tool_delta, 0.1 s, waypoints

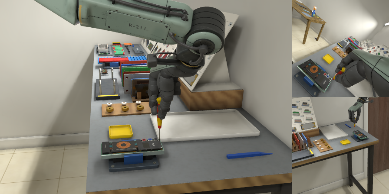R 38 293 689, -7 99 9, -30 -11 95, 1, tips 22 44 148, 31 67 150, 8 63 149, -13 51 70. Base. Camera 425, 0 35 94, 100 0 0

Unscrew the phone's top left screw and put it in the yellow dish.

R502501492499498519499t500504499i498495498m499499500r500499501 B501500500
